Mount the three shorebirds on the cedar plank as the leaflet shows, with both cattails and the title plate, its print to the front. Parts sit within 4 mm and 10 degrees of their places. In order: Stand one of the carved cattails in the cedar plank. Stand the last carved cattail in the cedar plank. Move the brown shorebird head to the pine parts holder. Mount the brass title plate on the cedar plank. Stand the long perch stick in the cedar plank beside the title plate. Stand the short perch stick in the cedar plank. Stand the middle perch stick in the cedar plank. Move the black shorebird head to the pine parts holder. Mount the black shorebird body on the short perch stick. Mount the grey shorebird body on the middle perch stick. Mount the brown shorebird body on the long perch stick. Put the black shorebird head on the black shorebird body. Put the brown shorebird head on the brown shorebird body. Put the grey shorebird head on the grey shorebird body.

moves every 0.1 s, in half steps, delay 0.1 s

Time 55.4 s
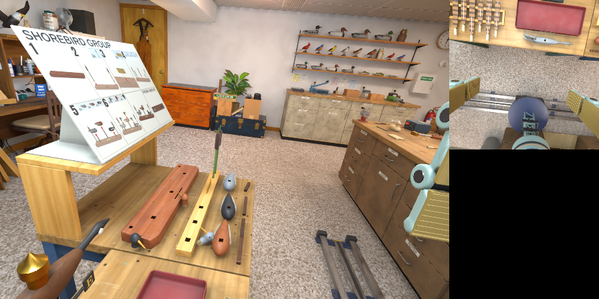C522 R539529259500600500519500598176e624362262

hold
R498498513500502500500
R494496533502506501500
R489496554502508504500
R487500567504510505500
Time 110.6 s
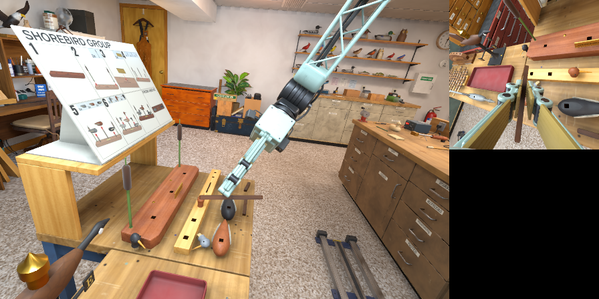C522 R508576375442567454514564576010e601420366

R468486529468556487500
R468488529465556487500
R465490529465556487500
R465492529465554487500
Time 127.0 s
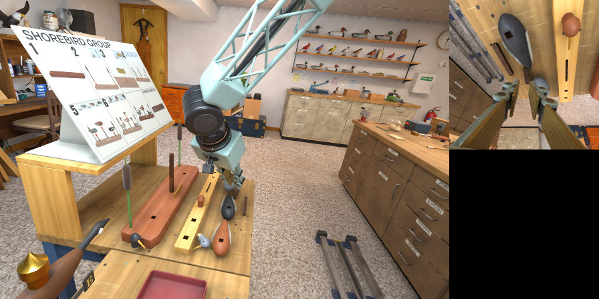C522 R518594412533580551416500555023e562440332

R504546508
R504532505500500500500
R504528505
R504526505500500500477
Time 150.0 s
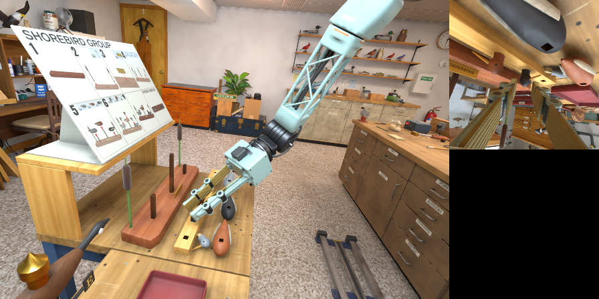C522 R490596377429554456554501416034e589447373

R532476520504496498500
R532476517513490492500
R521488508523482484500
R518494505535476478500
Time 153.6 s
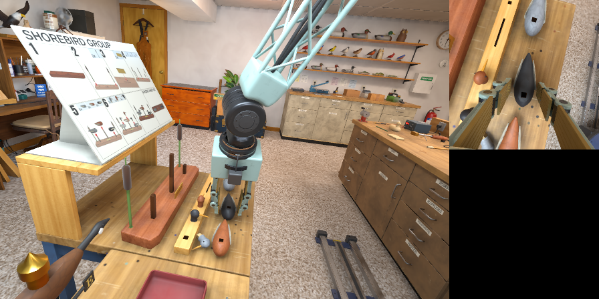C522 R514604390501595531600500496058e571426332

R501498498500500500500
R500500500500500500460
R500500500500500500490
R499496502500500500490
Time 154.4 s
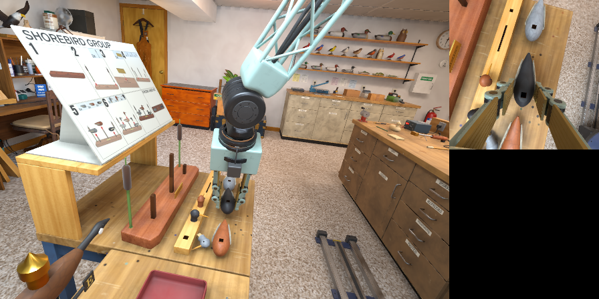C522 R512598391501595531600500495044e572423331

R449456555500504500500
R437460568500506500500
R429466580502506501500
R426470585503506502500
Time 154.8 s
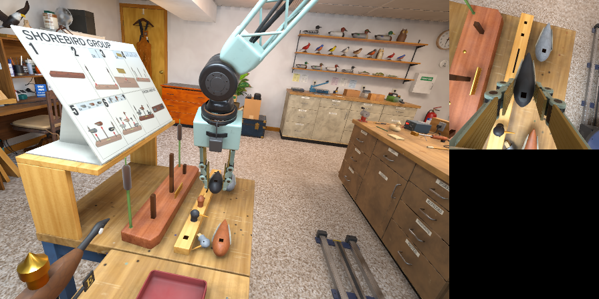C522 R499587406504596529600498490044e571428337

R423474588505506503500
R422480587505506503500
R427488583507504505500
R432492579507504505500
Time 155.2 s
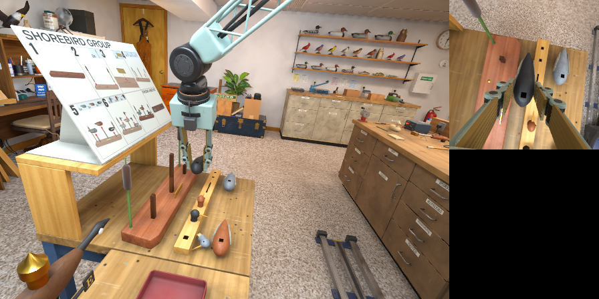C522 R484582422506596528599498486044e567441343

R442500569507504505500
R451508556
R469512537508502503500
R488506516
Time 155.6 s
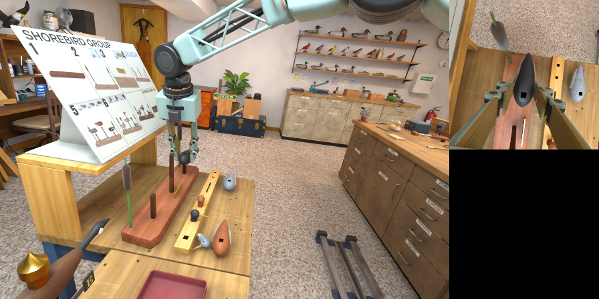C522 R472582435506596528599498483044e562463350

R497500505
hold
hold
hold
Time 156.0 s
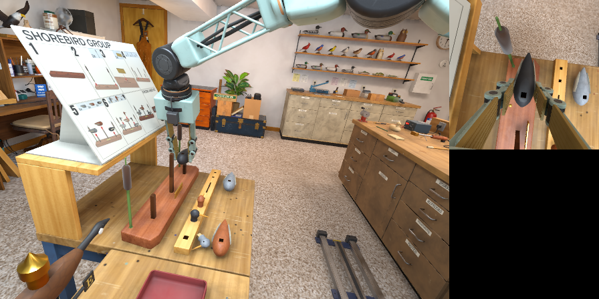C522 R471583436505595531598500483044e561465350

R500510500
R502518501497498500500
R500520503
R502512501499500502500
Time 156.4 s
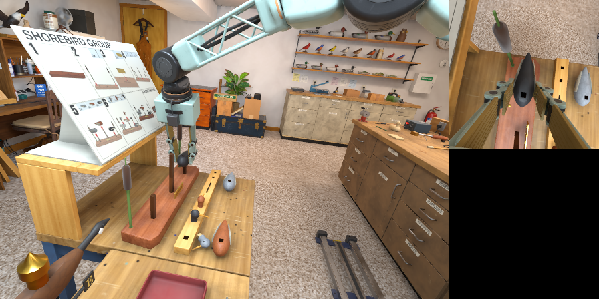C522 R471586436505595530599500483044e561467350

R500510500
R500510500
hold
hold
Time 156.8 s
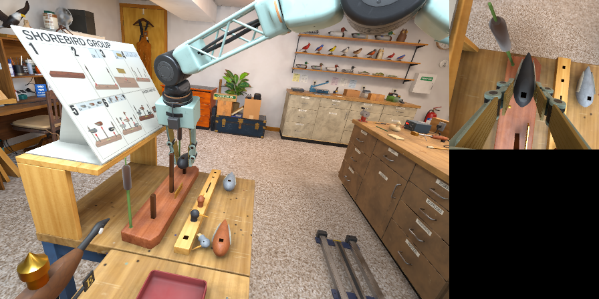C522 R471588436505595530599500483044e561468351

hold
hold
R500506500
R500512500
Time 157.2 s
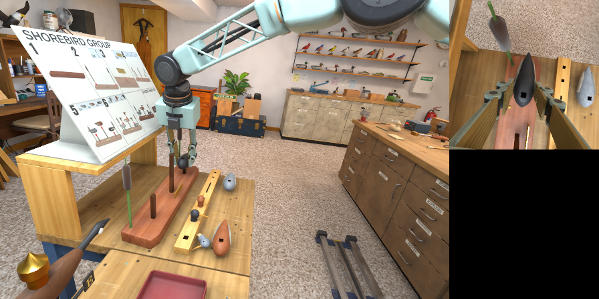C522 R471588436505595530599500483044e561468351

R500516500
R500512500
R499506502
R499502502500500500514
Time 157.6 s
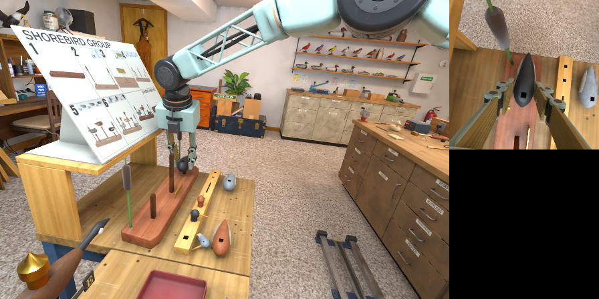C522 R471591436505595530599500483044e560470351

hold
hold
hold
R501496498
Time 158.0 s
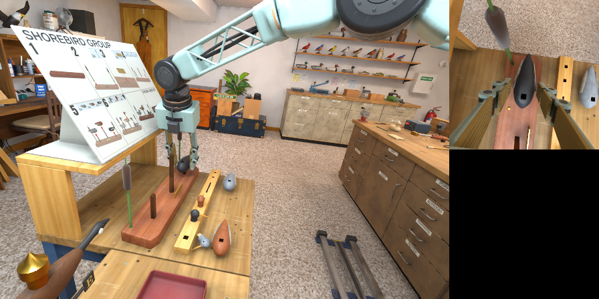C522 R471591437505595530599500483058e560470351

R502476494
R504454488497500500500
R519442487494500501500
R537448492490500500500
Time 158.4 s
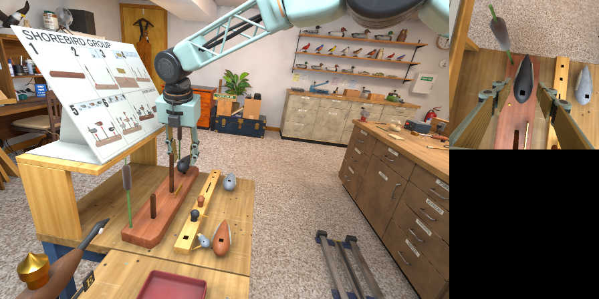C522 R472584435504596529599501483058e561465350

R558456494487500501500
R574464496484500501500
R594474495482502502500
R607486494482502502500
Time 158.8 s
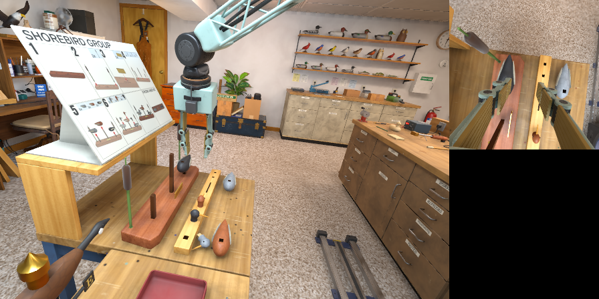C522 R489574433502598520599501483058e573443353

R608506496482500502500
R601524495480500501500
R584544498481500499500
R564558499483502500500
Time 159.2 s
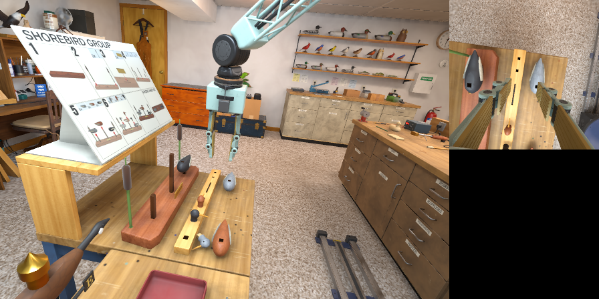C522 R510579432500600508599502483058e585432359

R540562499486502500500
R523558499488500499500
R508536499
R503512500
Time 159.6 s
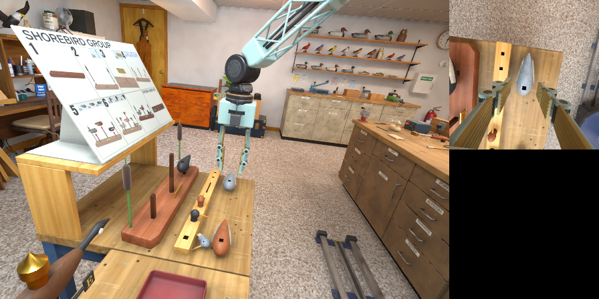C522 R516591432500600500599500483058e587438365

R498498499498500499500
R500500500
hold
hold
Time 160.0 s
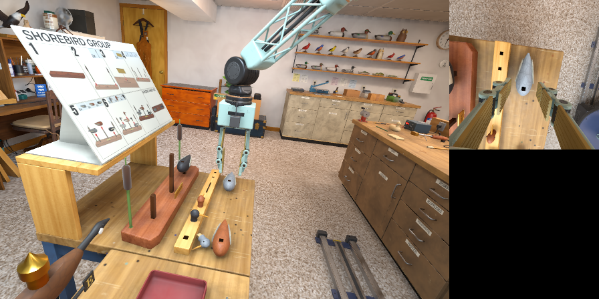C522 R516590432500600500599500483058e587438366

R500520500
R500540500
R500550500
R500544500
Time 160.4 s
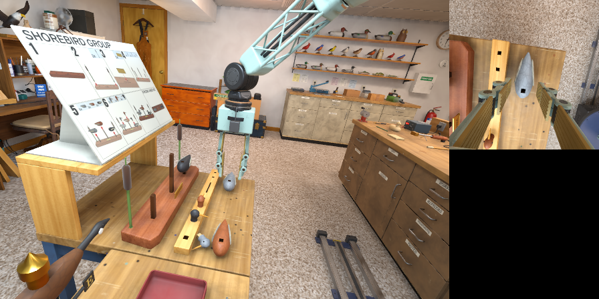C522 R516596432500600499599499483058e586441367

R500536500
R500534500502500501460
R499518502502500501460
R498504499502500501460
